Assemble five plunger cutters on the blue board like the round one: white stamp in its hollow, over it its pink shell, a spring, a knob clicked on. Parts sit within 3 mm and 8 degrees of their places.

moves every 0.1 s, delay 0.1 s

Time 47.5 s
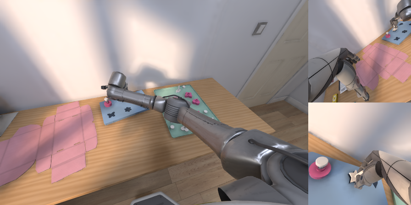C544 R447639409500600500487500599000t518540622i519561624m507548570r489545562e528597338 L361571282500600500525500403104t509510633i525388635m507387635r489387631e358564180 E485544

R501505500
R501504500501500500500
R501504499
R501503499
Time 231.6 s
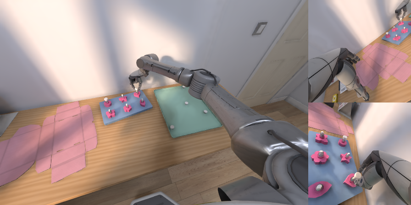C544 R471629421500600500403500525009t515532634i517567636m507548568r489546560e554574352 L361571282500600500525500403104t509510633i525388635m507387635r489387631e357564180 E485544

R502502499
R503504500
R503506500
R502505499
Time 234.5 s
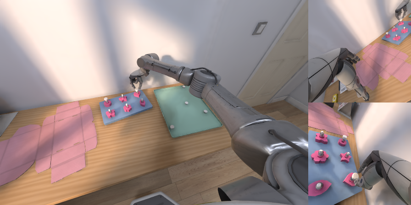C544 R472628421500600500403500525008t516533634i517568636m507547580r489544571e555573352 L361571282500600500525500403104t509510633i525388635m507387635r489387631e357564180 E485544

Ri501494500
R501499499t500504500i500494500
Rt500504500i500494500
Rt501504500i501494500
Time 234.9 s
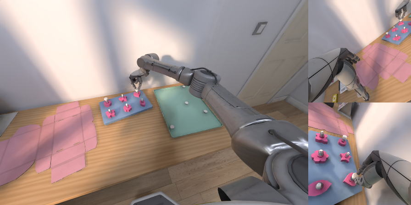C544 R472628421500600500403500525000t516538634i517560636m507547580r489544571e555573352 L361571282500600500525500403104t509510633i525388635m507387635r489387631e357564180 E485544

Rt501504500i501494499
Rt501504500
R501502499t501504500
R501505499t501504500i500499500
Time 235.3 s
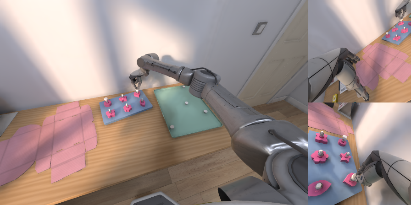C544 R471628421500600500403500525000t517542634i518556636m507547580r489544571e554573352 L361571282500600500525500403104t509510633i525388635m507387635r489387631e357564180 E485544

R502509499i500499500
R503513499t500504499i501494498m500500499
R502517499t501509497i502489496m500500497r500500497
R502519499t501512496i502486495m500500496
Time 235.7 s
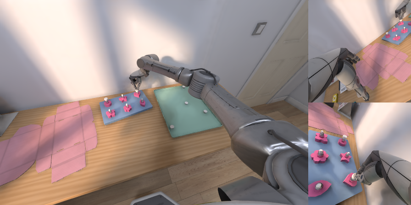C544 R471629423499600501403499525000t517543634i518557636m507547579r489544570e553574353 L360571282500600500525500403104t509510633i525388635m507387635r489387631e357564182 E485544

Rt501512496r500500497
R503518500t501512496m500500497r500500497
R503512500t501512496m500500497r500500497
R503505499
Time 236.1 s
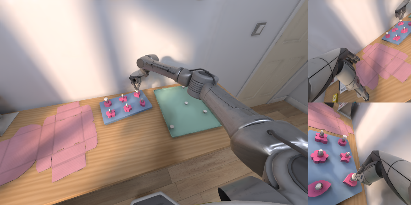C544 R471629423500600500403500525000t517544634i518556636m507547574r489544566e553574353 L360571283500600500525500403104t509510633i525388635m507387635r489387631e357563182 E485544

R502500499t501512496m500500497r500501497
R503496499
Rt501511496m500500497r500501497
R502496498t501511496m500500497r500501497
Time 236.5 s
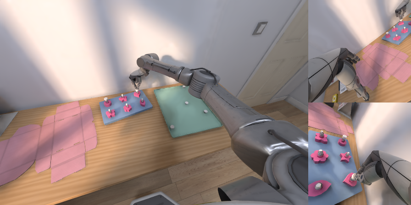C544 R472628421500600500403500525000t517544634i518555636m507547571r489545563e555573352 L361571282500600500525500403104t509510633i525388635m507387635r489387631e357564180 E485544

Rt501511496
Rt501511496m500501498r500501498
R502498499t501511496
R510493497t500503498i501496498m500500502r500500502
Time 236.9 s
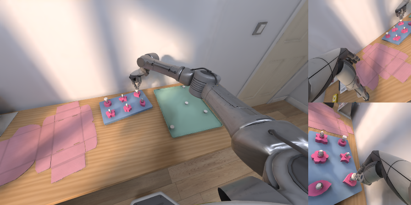C544 R472627421500600500403500525000t517544634i518555636m507548568r489546560e555573352 L361571282500600500525500403104t509510633i525388635m507387635r489387631e357564180 E485544

R520487495t498489500i499512501m500500506r500499506
R533486492t497480500i498523500m499501508r500496508
R543489490t497481500i498522500m500499505r500497507e544496497
R553493488t498488500m500500502r500499506e552496493
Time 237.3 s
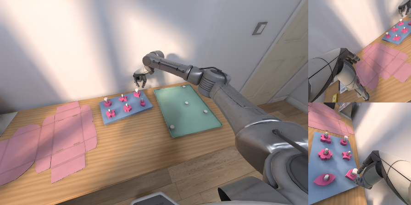C544 R486623418500600501403500526020t514525634i516577636m507548576r489543569e570572351 L361571282500600500525500403104t509510633i525388635m507387635r489387631e357564180 E485544

R559495487m500500502
R562496486m500500502
R564497485m500500502
R564499485m500500502
